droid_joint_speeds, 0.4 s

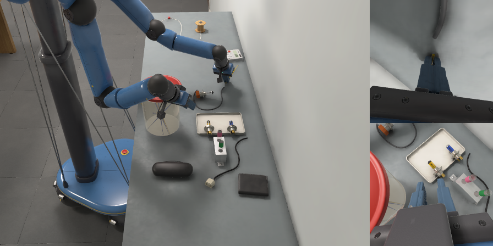R joints 36 2 125 43 -109 -72, 458 -311 190, 50 43 -75, 79 -59 20, 23. L joints -19 38 46 -26 -76 87, 672 115 17, 27 35 -90, -89 46 -9, 3. Torso joints 693. Base. Camera 403 -1454 1096, 2 75 -66, 100 -4 0

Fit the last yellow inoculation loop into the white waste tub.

[0.01, 0.00, 0.01, 0.00, 0.00, 0.00, 0.75, -0.02, -0.17, 0.75, 0.26, -0.44, -0.12, 1.00, 0.000, 0.000, 0.000, 0.000]
